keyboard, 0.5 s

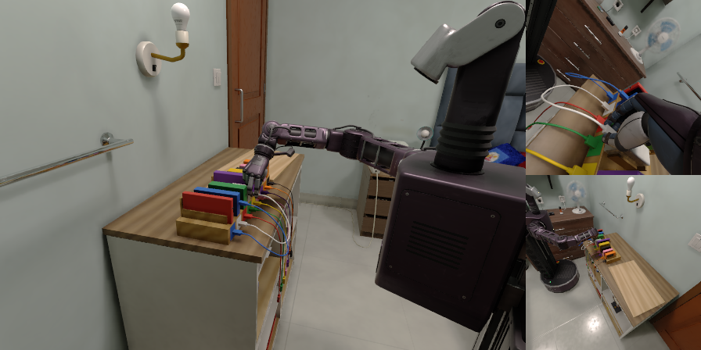R -14 348 788, -13 99 1, -37 -4 -93, 8, tips 12 29 105, 20 48 106, 5 50 105, -9 36 47, -18 35 42. Base. Camera 1214, 1 34 94, 100 -3 0

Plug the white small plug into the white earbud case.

> r2 w2 x8
